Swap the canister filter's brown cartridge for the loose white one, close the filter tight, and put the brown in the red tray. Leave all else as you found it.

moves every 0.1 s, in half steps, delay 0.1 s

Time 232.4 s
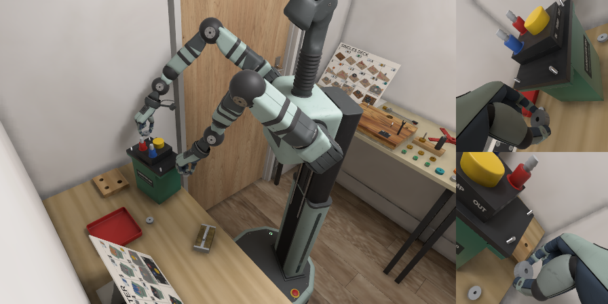C540 R426690503500600500429500430013t513522604i513556605m506538553r492535548e492596532 L472693449499600501599500513012t513478604i513444605m506463553r491466549e519591419

R519422468500468500500t500508498r500501499 L479428544500488500500
R522464460500468500500 L468460560500490500500r500499499
R517504465500474498500 L467490558498492500500e482524545
R510528476500482498500 L478508540500492500500e473534526
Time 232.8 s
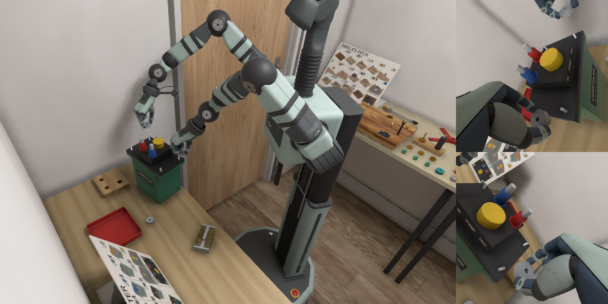C540 R430677495499600500447500415013t513522604i513556605m506538553r492536547e497589531 L466680459499600501598501521012t513478604i513444605m506463553r491465547e525586425

R506526485498490500500 L489512518e477526509
R506510491 L499504504e489512501
hold
hold
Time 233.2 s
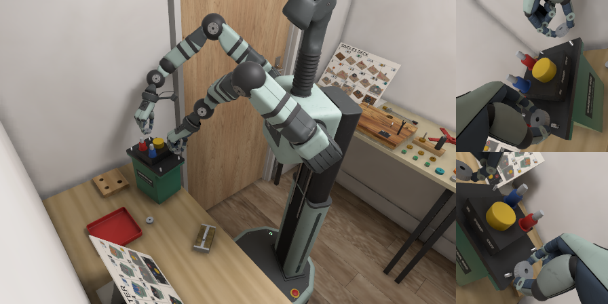C540 R431682493500600499453500412013t512522604i513556605m506538553r492536547e494591530 L463682464500600501597500524012t513478604i513444605m506463553r491464547e521590429

L504498499500500500500
hold
hold
R500500498
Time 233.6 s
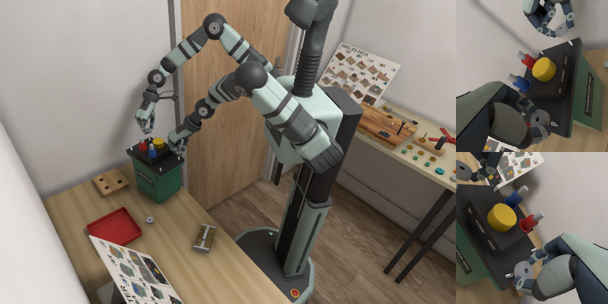C540 R431682493500600499453499412013t512522604i513556605m506538553r492536547e494591530 L464682464500600500597500524012t513478604i513444605m506463553r491464547e521590429

hold
hold
hold
R502498499
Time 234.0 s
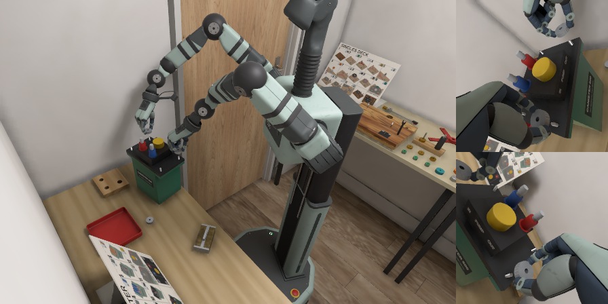C540 R431682493500600499453499412013t512522604i513556605m506538553r492536547e494592530 L464682464500600501597500524012t513478604i513444605m506463553r491464547e521590429

L502500499
R503504497 L502504499
R503508497 L502508499
R505510497502498500500 L504508499
R504508499 L504508499
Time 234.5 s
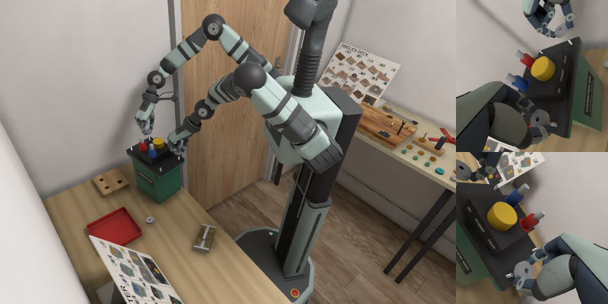C540 R431683493500600499453499412013t512522604i513556605m506538553r492536547e494592530 L463683464500600501597500524012t513478604i513444605m506463553r491464547e520591429

R504508499500500500500 L504510499
R503508497 L504510499e487516495
R503510497 L502508499e484520490
R502510499 L502508499e485518492
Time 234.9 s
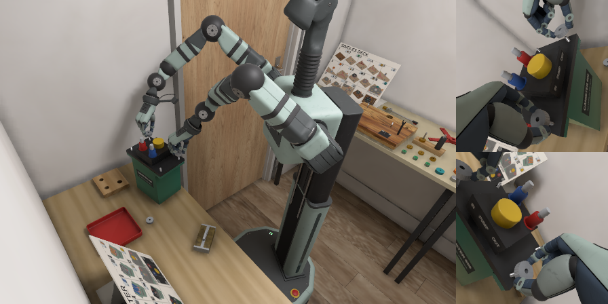C540 R431685492500600500453500412013t512522604i513556605m506538553r492536547e493593530 L464686464500600500597500524012t513478604i513444605m506463553r491464547e519593429

R502508499 L502508499
R504508499 L502508499
R504510499 L502510499
R502496499 L502496499
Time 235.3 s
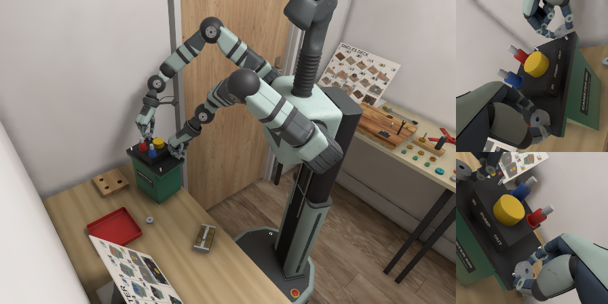C540 R431688492500600500453500412013t512522604i513556605m506538553r492536547e492594530 L464688464500600501597500524012t513478604i513444605m506463553r491464547e517595428

hold
hold
hold
hold
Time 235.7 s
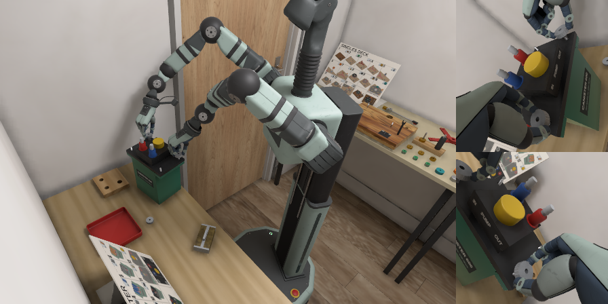C540 R431687492500600500453500412013t512522604i513556605m506538553r492536547e492594530 L464687464500600500597500524012t513478604i513444605m506463553r491464547e517595428

hold
hold
L505502497
L505506497
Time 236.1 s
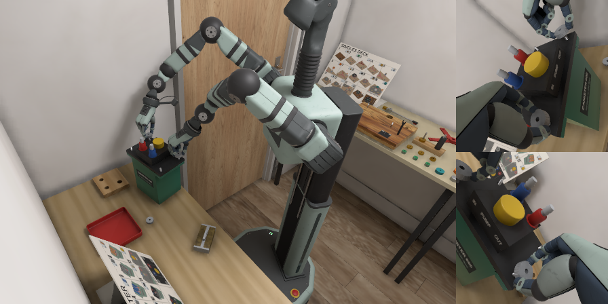C540 R431687492500600500453500412013t512522604i513556605m506538553r492536547e492594530 L464687464500600500597500524012t513478604i513444605m506463553r491464547e517595428

L503508497
L502508499
L502508499
L502506499e489514493
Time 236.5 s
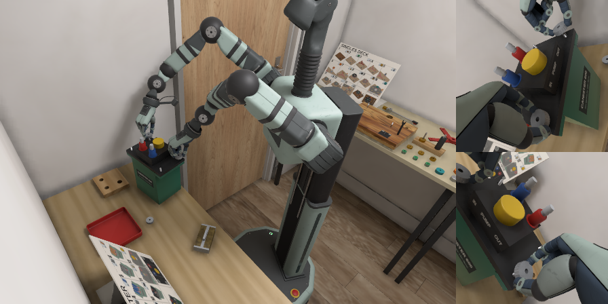C540 R431687492500600500453500412013t512522604i513556605m506538553r492536547e492594530 L464689464500600500597500524012t513478604i513444605m506463553r491464547e517596428

hold
L503498497e503498505
hold
hold
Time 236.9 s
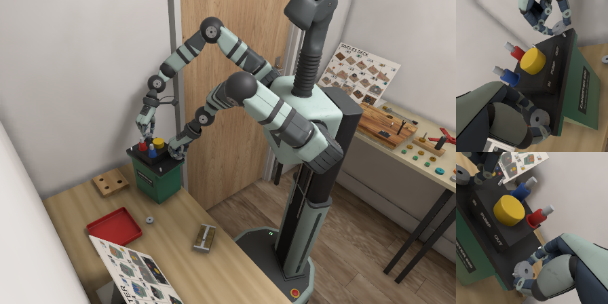C540 R431687492500600500453500412013t512522604i513556605m506538553r492536547e492595530 L464690464500600501597500524012t513478604i513444605m506463553r491464547e516596429

hold
hold
hold
hold
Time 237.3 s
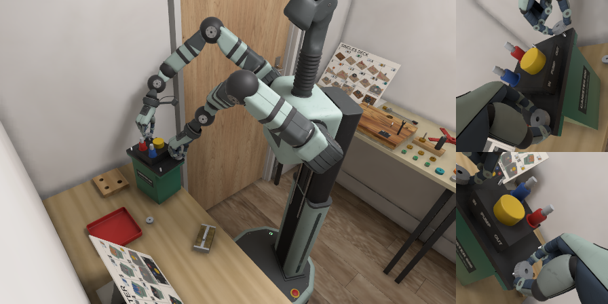C540 R431687493500600500453500412013t512522604i513556605m506538553r492536547e492594530 L464690464500600500597500524012t513478604i513444605m506463553r491464547e516596428

R502504499
R505506497
R505508497
R503508497
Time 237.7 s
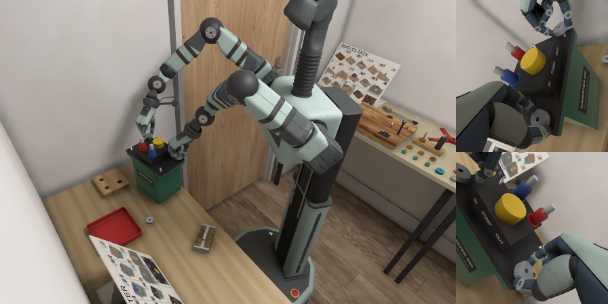C540 R431688492500600500453500412013t512522604i513556605m506538553r492536547e492595529 L464690464500600500597500524012t513478604i513444605m506463553r491464547e516596428

R503508497
R503506497
R502498499
hold
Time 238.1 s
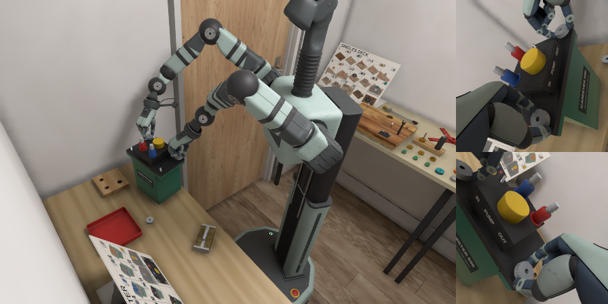C540 R431690492500600500453500412013t512521604i513555605m506538553r492536547e491596529 L464690464500600500597500524012t513478604i513444605m506463553r491464547e516596428

hold
hold
Rt502509498i501494499
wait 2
R503500497
R503502497500502500500 L504500499500502500500
R503504497500536500500 L502502499500536500500
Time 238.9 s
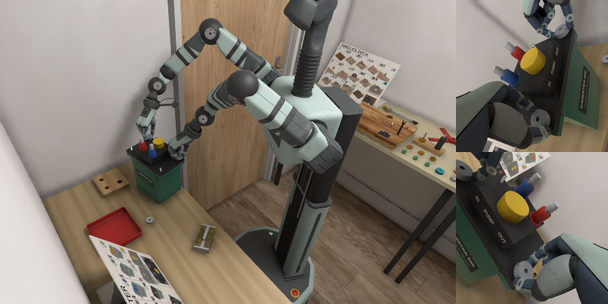C540 R431690492500600500453500412013t513521604i513556605m506538553r492536547e491596529 L464690464500600500597500524012t513478604i513444605m506463553r491464547e516596428

R503502497500580500500 L502502499500580500500
R503502495502602500500 L505500495502600500500
R503504497502602500500 L503500497502602500500
R502502499500570500500 L500500498502570500500t500493499
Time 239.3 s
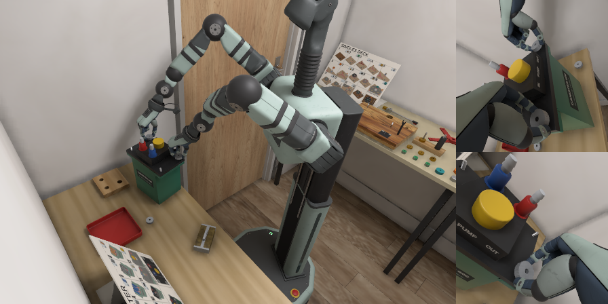C540 R431690492500600500417500444013t512521604i513555605m506538553r492536547e495590524 L464690464500600500597500476012t513477604i512444605m506463553r491464547e516595414

R502502499500528500500 L500500498502528500500
L502500500
Lt498493498i502510497
R502498499 L502500499500500500500
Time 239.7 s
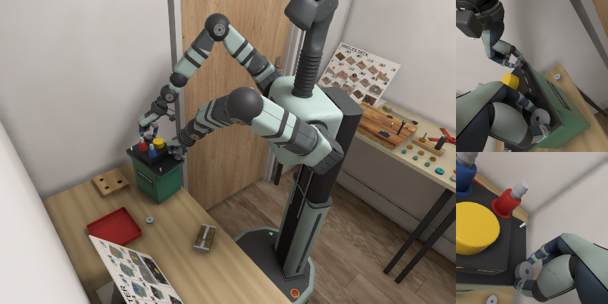C540 R431690492500600500404500472013t511521604i513555605m506538553r492536547e497588517 L464690464499600501585501447012t514478605i513444605m506463553r491464547e516596406

hold
R502500499
hold
R502498499
hold
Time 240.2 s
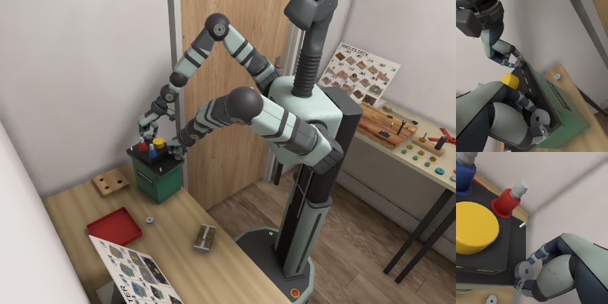C540 R431689492500600500404500472013t512521604i513556605m506538553r492536547e497588517 L464690464500600501585501447012t513478604i513444605m506463553r491464547e516596406

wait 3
R503500497t502505499i500496499 Lt499496499i500505499
R503502497t500501500i500499500 L502498499t500499500i500501500
Rt500499500i500501500 L502498499498500500500t500501500i500499500
L502494499
R502496499t500499500i500501500 L502480499t500501500i500499500
R502486500i500501500 L500464494t500501500
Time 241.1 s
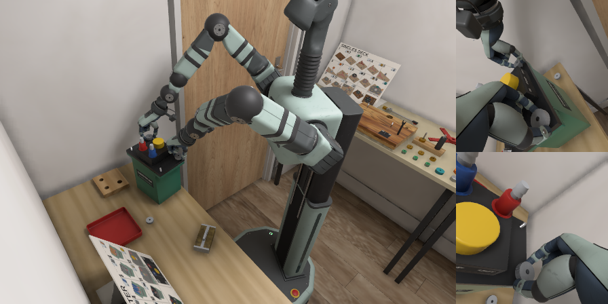C540 R431690492500600500404500472015t511520604i513557605m506538553r492536547e497588517 L464690464500600500585500447014t513480604i513442605m506463553r491464547e516596406

R503470503t501496500i500505500 L485454471500498500500t500505500i500496500
R499460510t501491500i500509500m500499504r500499504 L468454447500496500500t500508500i500492500m500501504r500501504
R489472536t501493500m500500505 L455464425502494500500m500501506r500502505
R479494561500502500500m500500505r500500506 L448480413500492500500i500495500m500501506r500502506
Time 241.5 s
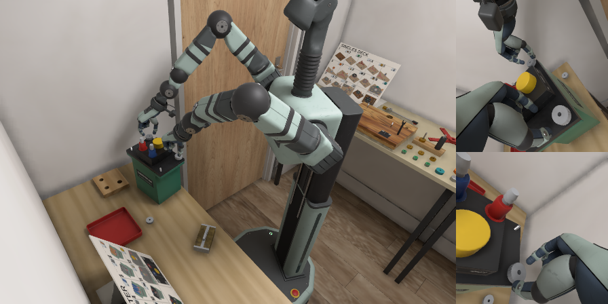C540 R431685493500600500404500472021t512516604i513561605m506538553r492535547e500585519 L460681458500600500586500448020t513483604i513439605m506463554r491465548e520592402

R479524561500502500500i500502500m500500505r500499505 L443502414500492500500m500500505r500501505
R483554549m500499504r500499504 L447524423500492500500m500500504
R493574527m500499504 L463560441500492500500
R500582508r500500501 L477588459500492500500
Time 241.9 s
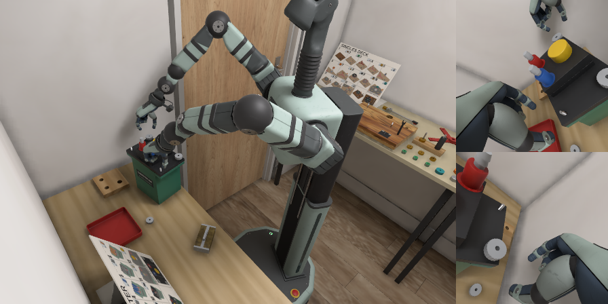C540 R426689505500600500404500473027t512512604i513566605m506537560r492534554e496589526 L448681439500600500588500453026t513488604i513434605m506464561r491466554e520596394

R504584499500502500500r500500501 L486600472500492500500r500500501
R505586497 L489602477500492502500e463576493
R505586497 L489602477500492502500
R505586497 L487602476500492500500
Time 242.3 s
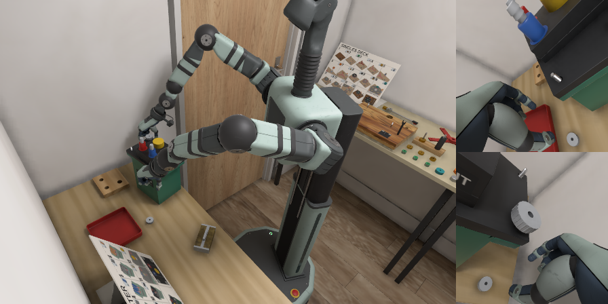C540 R426708507501600500403501474027t512511604i513566605m506536562r492534555e487601525 L443702432500600500591500459026t513488604i513434605m506464562r491466555e512609392

R502578499500502502500 L489598479502494500500
R502568500 L490590481501494502500
R504550499 L493568486500494502500
R504530499 L498544491
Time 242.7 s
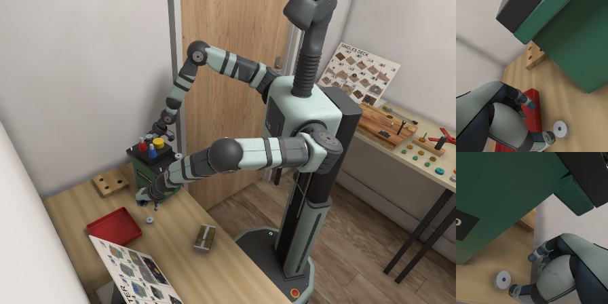C540 R426726507500600500403500475027t512511604i513566605m506536562r492534555e481615524 L440724427500600500593500463026t513488604i513434605m506464562r491466556e507626392

R504512499 L501520494
hold
R502498499 L502498499
hold
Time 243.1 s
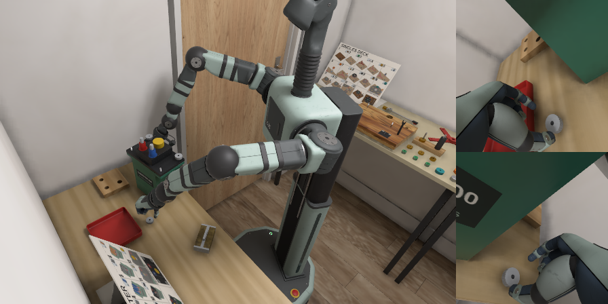C540 R426731507500600500403500475027t512511604i513566605m506536562r492534555e479619523 L439730426500600500594500465026t513488604i513434605m506464562r491466556e506631393

hold
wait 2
R504496499
hold
hold
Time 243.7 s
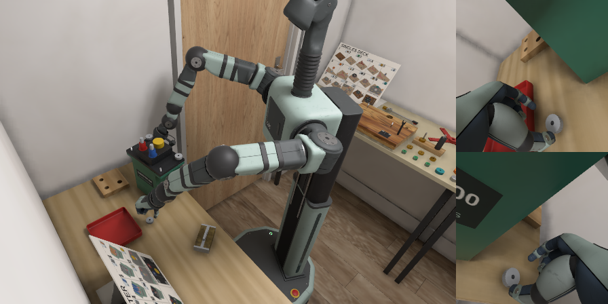C540 R426730507500600500403500475027t512511604i513566605m506536562r492534555e479619523 L439730426500600500594500465026t513488604i513434605m506464562r491466556e506631393

hold
R502508500 L502510499
R501520502 L500522498
R503528505 L500532498
R503532505 L500534498
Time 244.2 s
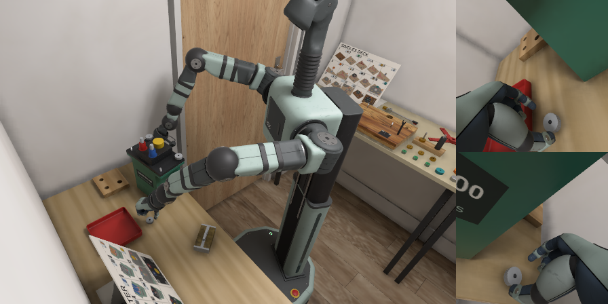C540 R426733507500600500403500475027t512511604i513566605m506536562r492534555e479621523 L439733426500600500594500465026t513488604i513434605m506464562r491466556e506633393

R501528502 L502530499
R502520499 L502520500
L504510499
R504500499 L504502499
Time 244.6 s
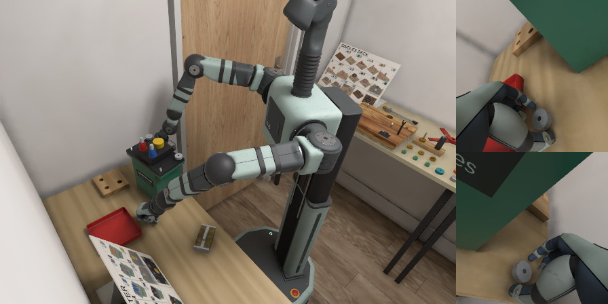C540 R426739508500600500403500475027t512511604i513566605m506536562r492534555e478627523 L439740426500600500593500464026t513488604i513434605m506464562r491466556e505639395

hold
hold
Rt500502500i500498500 Lt500498500i500502500
Rt500505500i500495500 Lt500495500i500505500
Rt500509500i500492500 Lt500491500i500508500
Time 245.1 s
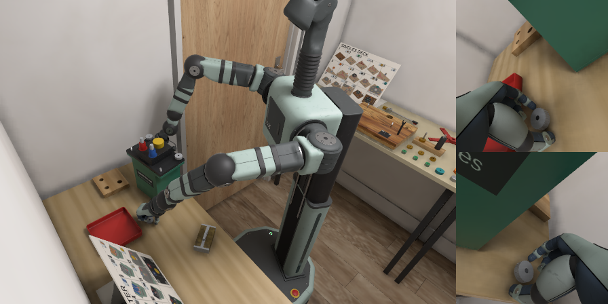C540 R426739508500600500403500475027t512512604i513566605m506536562r492534555e478627523 L439740426500600500594500465026t513488604i513434605m506464562r491466556e505639395

Rt500510500i500495500 Lt500495500i500505500
Rt500504500i500495500 Lt500496500i500505500
Rt500503500i500496500 Lt500497500i500504500
Rt501500500i500498500 Lt500496500
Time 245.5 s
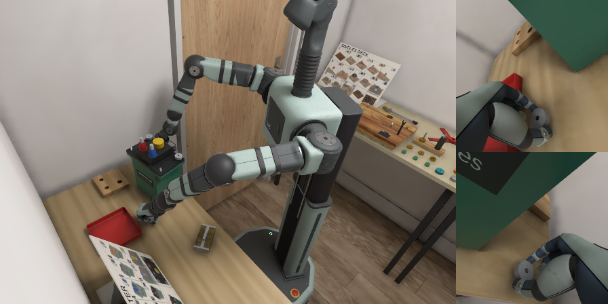C540 R426739508500600500403500475015t512521604i513559605m506536562r492534555e478627523 L439740426500600500594500465016t513481604i513441605m506464562r491466556e505640395

Rt501506499i501494499m500500499r500500499 Lt500498500
Rt501508498i501492498m500500497r500500497 Lt500494498i501507498m500500498r500500498
Rt500508498 Lt500493498i501509498m500500497
R502496499t500508498i501492498m500500497 L502496499t500493498r500500497
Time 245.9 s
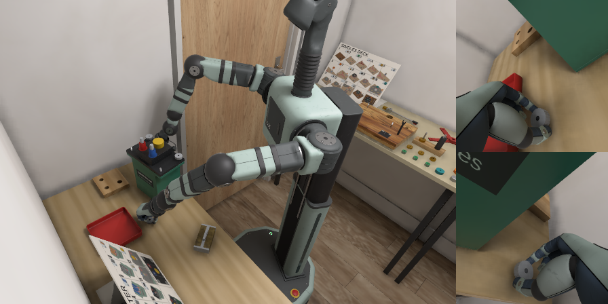C540 R426739508500600500403500475012t513522604i513557605m506536561r492534554e478627523 L439740426500600500594500465013t513479605i513443605m506464562r491466555e505639395

R502482499m500500497r500500498 L502484499t500492498i501509498m500500497
R502462499500498500500i501492498r500500498 L502470500500498500500i501508498m500500497r500500498
R500436498500488500500m500500497r500500498 L505452503500492500500r500500498
R501416494500478500500 L508436508500486500500m500500497r500500498
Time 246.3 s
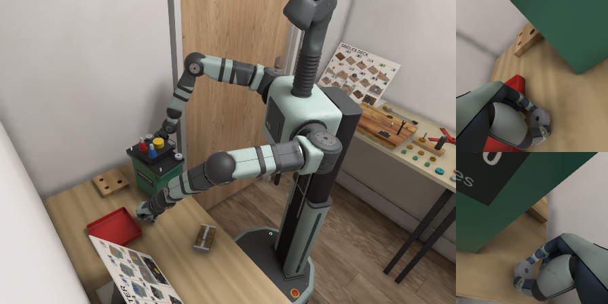C540 R426736507500600500403500474012t513522604i513556605m506536557r492534552e478624523 L439737426500600500594500465012t513479604i513445605m506464558r491466552e505637394

R500402494500474500500m500500497r500500498 L511424513500482500500e507446496
R500398492500472500500 L513418516500480500500m500500497r500500498
R500398492500470500500 L511416515500478500500
R500398492500470500500m500501499r500501498 L510416517500478500500
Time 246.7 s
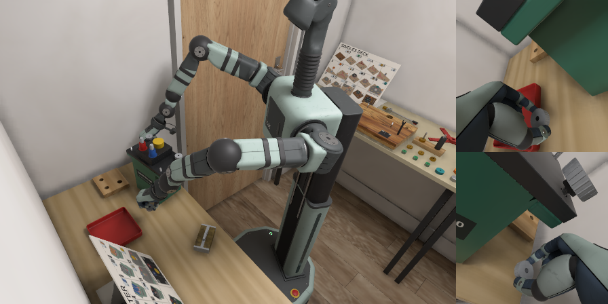C540 R426715506500600500410500457012t513522604i513556605m506537554r492534549e484608526 L441721428500600500597500478012t513479604i513445605m506464555r491466550e507624393

R498398491500470500500 L512416517498478500500t501492499m500499499r500499498
R499400489500470498500 L513414516498478500500
R495408478500468498500 L511414515500478500500
R491422461500466500500m500501499r500501499 L512418517500476500500
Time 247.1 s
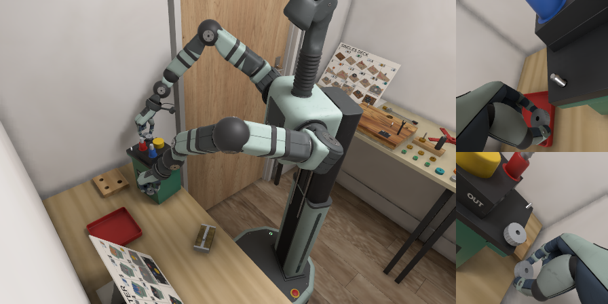C540 R425693504500600500422500437012t513522604i513556605m506537553r492535548e491595528 L442703432500600500600500495012t513479604i513445605m506463553r491466548e510610397

R484452434500468500500 L515422522500476498500m500499499r500499499
R479480412500470500500 L517428529500476498500
R476496405500472500500 L523450539500478500500
R478500414498474500500 L527476548498480500500
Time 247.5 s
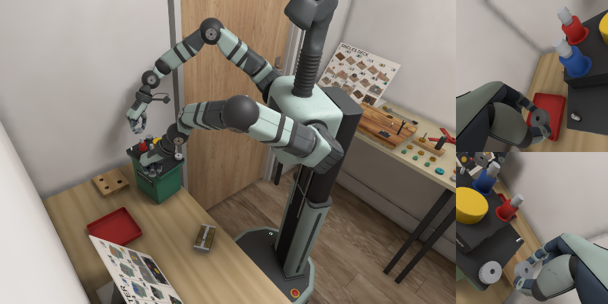C540 R421682491500600500440500420013t513522604i513556605m506538552r492536547e491595524 L445685438500600501599500513013t513479605i513445605m506462552r491465547e515599404

R487500437498480500500 L525490541498486500500
R494498459500488502500 L517496529500490500500
R500496477500494502500 L513498514e494508509
hold
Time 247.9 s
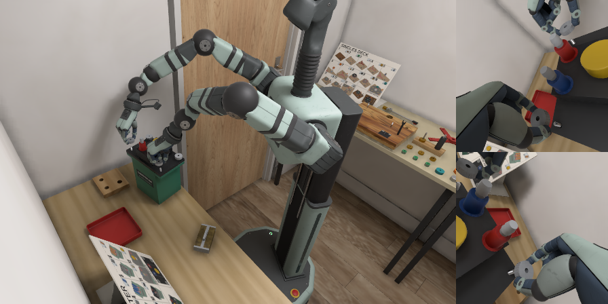C540 R417682477500600500453500412013t513522604i513556605m506538552r492536547e487602517 L449682446500600500597500525013t513479605i513445605m506462552r491464547e515596413

hold
hold
R502500500 L502500500
R502504500 L502504500
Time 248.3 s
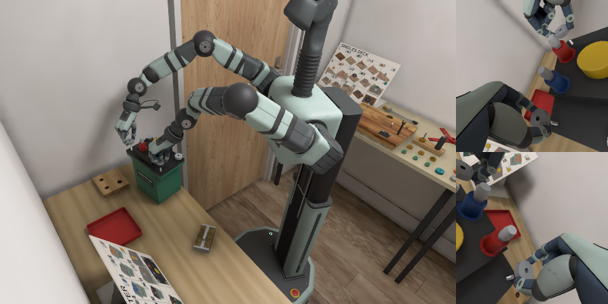C540 R417682475500600500454500411013t513522604i513556605m506538552r492536547e486602517 L450682447500600500597500525013t513479605i513445605m506462552r491464547e515597413

R502506500 L502508499
R502508500 L501508496
R502508500 L501508496
R502508500 L502510499
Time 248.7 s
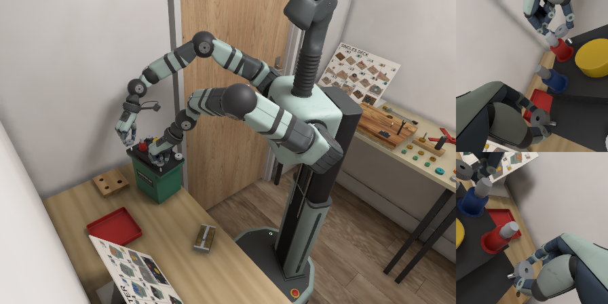C540 R417684476500600500454500411013t513522604i513556605m506538552r492536547e486604517 L450684446500600500597500525013t513479605i513445605m506462552r491464547e514598413

R504508501 L502510499
R504508501 L502510499
R504510499 L503510497
R502510499 L503508497
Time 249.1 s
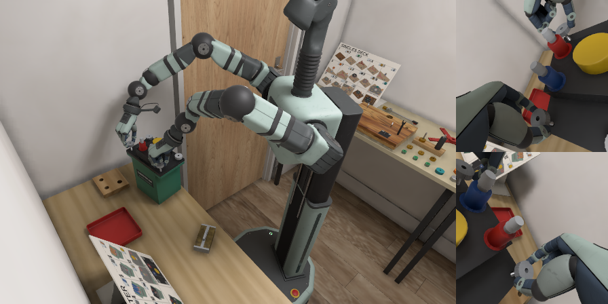C540 R416686476500600500454500411013t513522604i513556605m506538552r492536547e485604517 L450686447500600500597500525013t513479605i513445605m506462552r491464547e513599413

R502508499 L502508499
R502508499 L502510499
R504508499 L502510499
R504508499 L502510499
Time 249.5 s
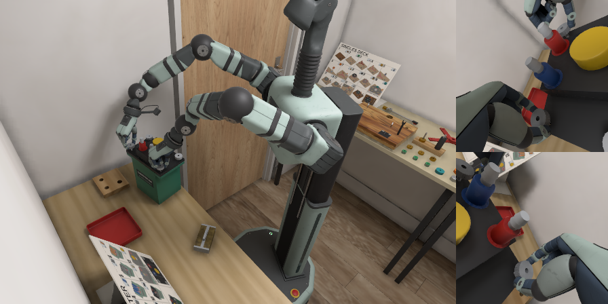C540 R416688476500600500454500411013t513522604i513556605m506538552r492536547e484606517 L450689446500600500597500525013t513479605i513445605m506462552r491464547e512601413

R502508499 L502508499
L502504499
R502498499 L502498499
hold
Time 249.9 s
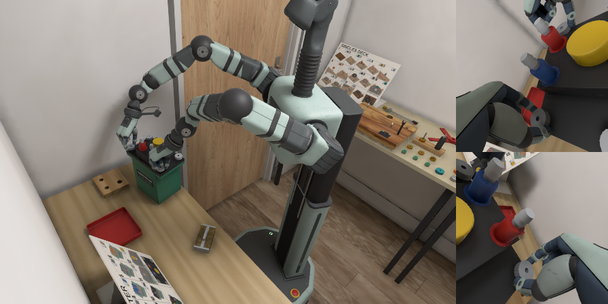C540 R417690476500600500454500411013t513522604i513556605m506538552r492536547e484607517 L450690446500600500597500525013t513479605i513445605m506462552r491464547e512602413

hold
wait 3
R502502500 L502500499t502491498r500499500
R502504500500508500500 L500502500500508500500
R502504499500544500500 L500502500500544500500
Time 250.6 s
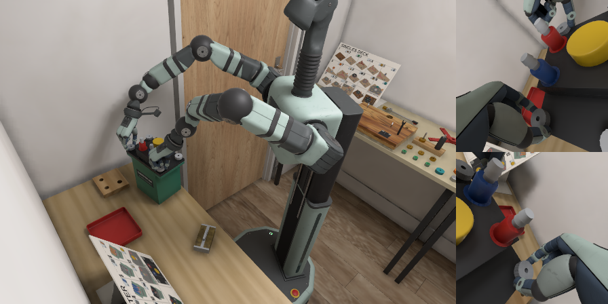C540 R417690476500600500454500411013t513522604i513556605m506538552r492536547e484607517 L450690446500600500597500525013t513479605i513445605m506462552r491464547e512601413

R502504499502584499500 L500500498500584500500
R502504499502604499500 L503500497502602500500
R502504499502600500500 L501500496502598500500
R502502500500562502500t503508499 L500500498501562502500
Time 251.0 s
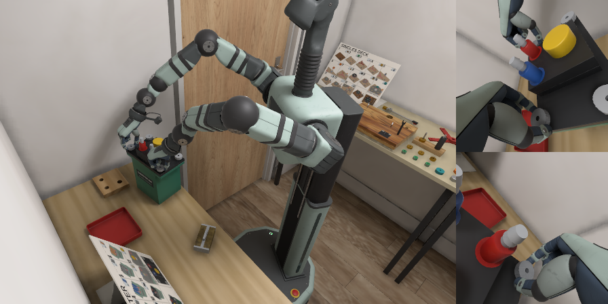C540 R417690476501600500415501447013t512522604i513556605m506538552r492536547e489599510 L450690446500600500596500473013t515478604i513444605m506462552r491464547e514601400

R501502502500522502500 Lt498492498
L501500502
Lt496492498
R502500500
